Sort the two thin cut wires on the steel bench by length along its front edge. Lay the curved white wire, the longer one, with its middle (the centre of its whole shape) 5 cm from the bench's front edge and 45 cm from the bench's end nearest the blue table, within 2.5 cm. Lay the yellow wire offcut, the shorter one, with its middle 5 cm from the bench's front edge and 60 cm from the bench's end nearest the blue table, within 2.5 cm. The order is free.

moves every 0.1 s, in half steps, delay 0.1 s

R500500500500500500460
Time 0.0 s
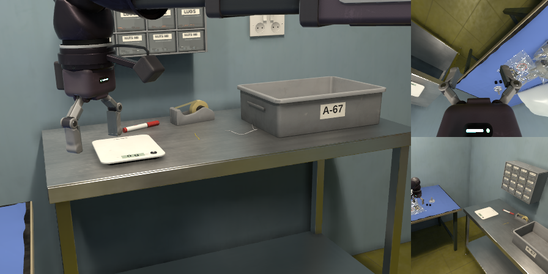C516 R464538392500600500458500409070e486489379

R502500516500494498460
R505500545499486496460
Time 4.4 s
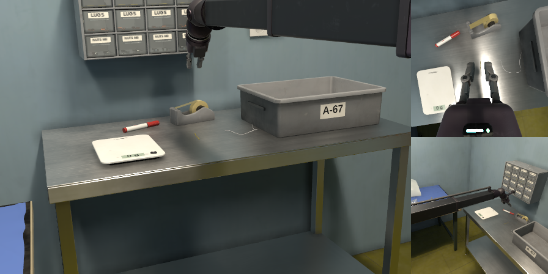C516 R491540592486576563598500522018e508503538

R500554500e500544502
R500552500e500544500
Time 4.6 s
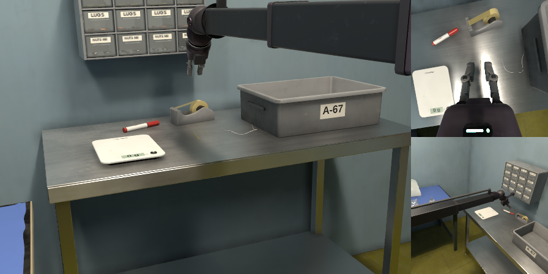C516 R491545592486577563598500522018e508508538

R500552500e500544500
R500554500e500544502
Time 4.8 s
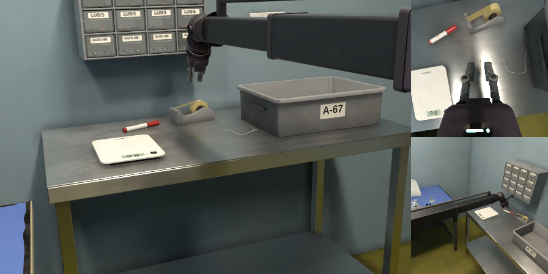C516 R491550592486576563598500522018e508513538

R500554500e500544502
R500552500e500544502
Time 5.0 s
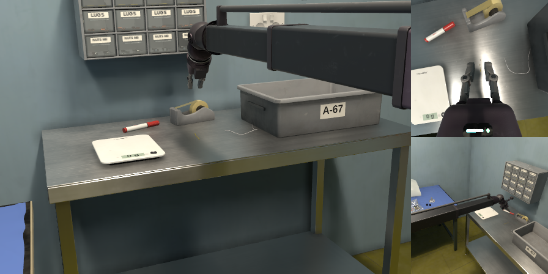C516 R491555592486577563598500522018e508518538

R500552500e500544500
R500552500e500544502
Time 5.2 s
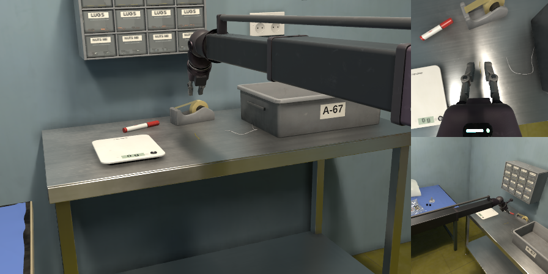C516 R491560592486576563598500522018e508523538

R500554500e500544502
R500554500e500544502
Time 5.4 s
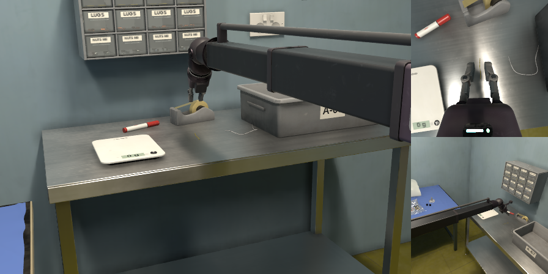C516 R491565592486577563598500522018e508528538

R500552500e500544500
R500552500e500544500
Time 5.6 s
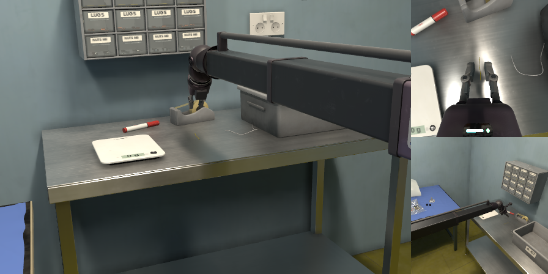C516 R491570592486576563598500522018e508533538

R500552500e500544502
R500550500e500544500
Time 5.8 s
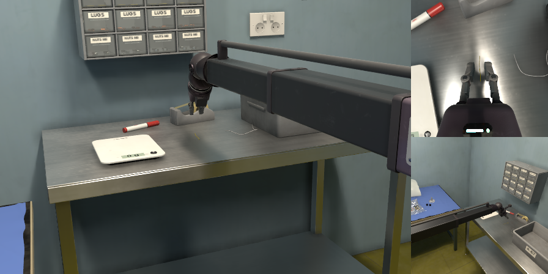C516 R491575592486576563598500522018e508538538

R500542500e501544496
R500530500e501534496
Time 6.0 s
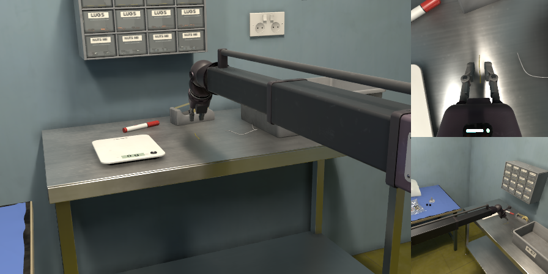C516 R491580592486576564598500522018e508543538

R500516500e500518498
hold
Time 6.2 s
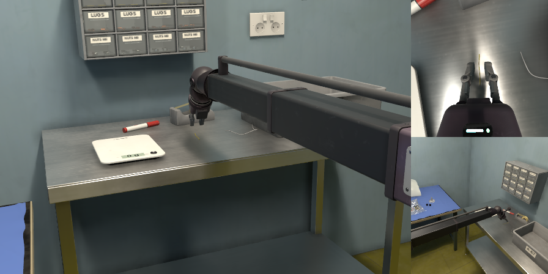C516 R491582592486575564598500522018e508545538

hold
R499512492488500498500
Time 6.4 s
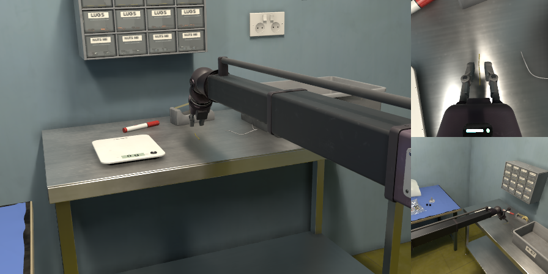C516 R491582592486575564598500522018e508545538

R498524484476500496500
R498526490475500494500
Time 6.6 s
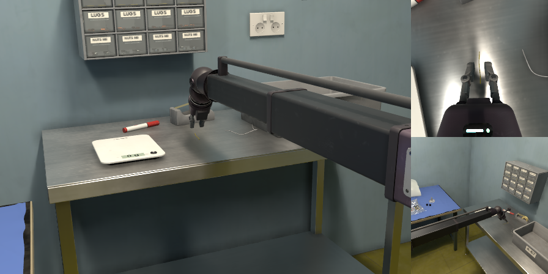C516 R491584591487580558598500522018e507545539

R498522498479500495500
hold
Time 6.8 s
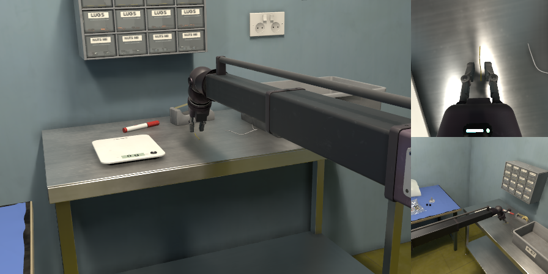C516 R490586590489585551598500522018e506545542

R502504500496500499500
hold
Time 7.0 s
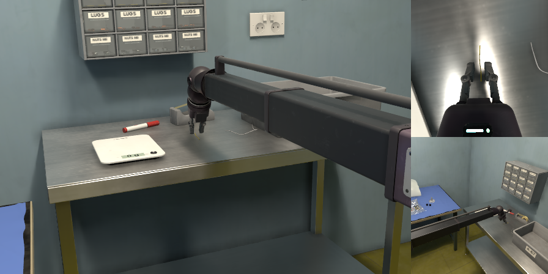C516 R491587590489586550598500522018e506545543

hold
hold
R498502500
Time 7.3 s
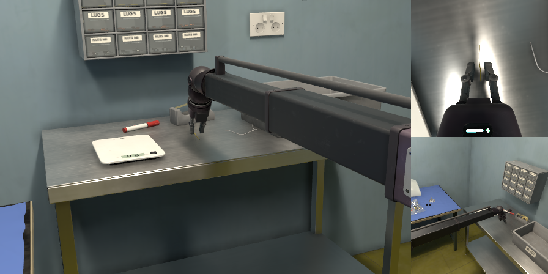C516 R491587590489586550598500522018e506545543

hold
R500504500
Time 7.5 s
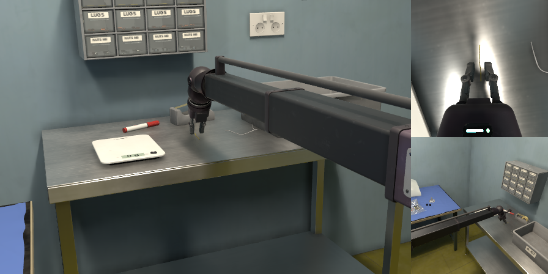C516 R490587590489586550598500522018e506545543

R500506500
R500508500
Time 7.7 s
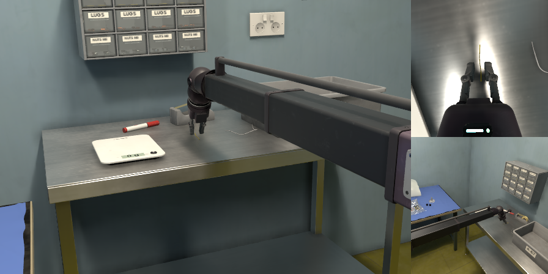C516 R491588590489586550598500522018e506546543

R500508500
R500508500
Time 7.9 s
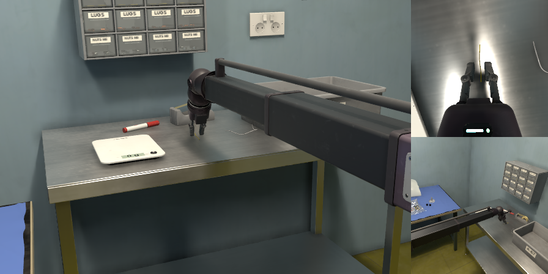C516 R491589590489586550598500522018e506547543

R500508500
R500508500
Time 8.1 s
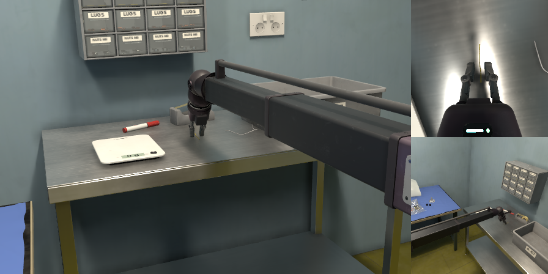C516 R491590590489586550598500522018e506548543

R500508500
R500500500e500498500
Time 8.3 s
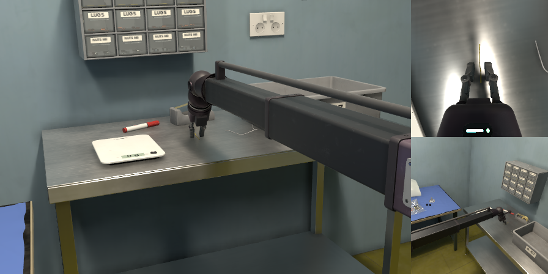C516 R491590590489586550598500522018e506549543

hold
hold
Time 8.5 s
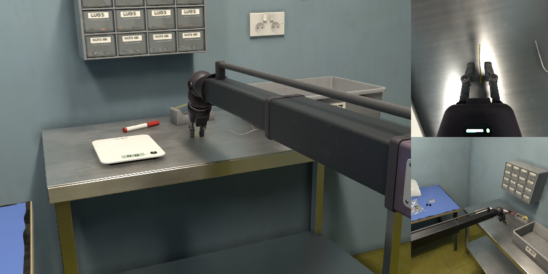C516 R491590590489586550598500522018e506548543

hold
hold
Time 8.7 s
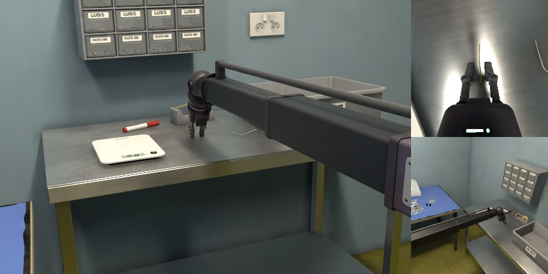C516 R491590590489586550598500522018e506548543

R500500500500500500482
hold
hold
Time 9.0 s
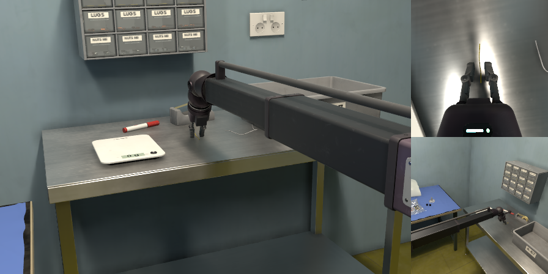C516 R491590590489586550598500522013e506548543

hold
hold
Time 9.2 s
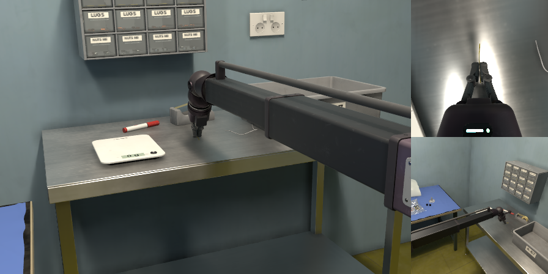C516 R491590590489586550598500522000e506548543

hold
R505500497
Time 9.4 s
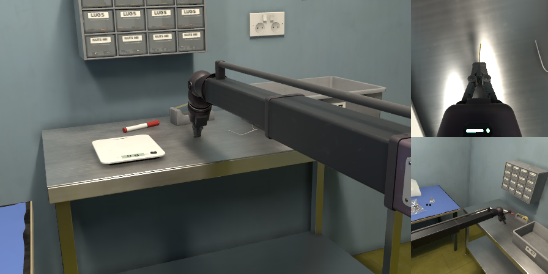C516 R491590590489586550598500522000e506548543

R520500487500502500500
R542500476500504500500
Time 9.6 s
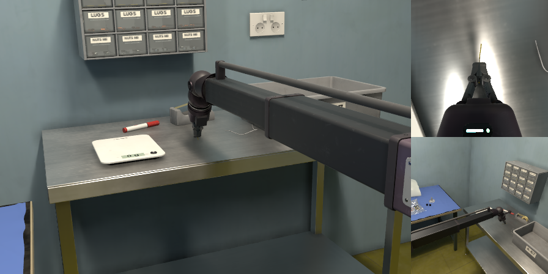C516 R491590590489586550598500522000e508548542

R564500463500506500500
R575500457500506500500
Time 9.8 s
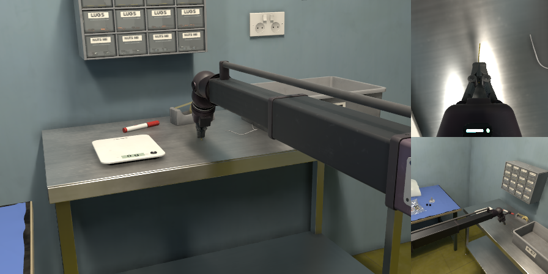C516 R497590587490586550598500520000e513548538

R580500453500506500500
R580500453500506500500
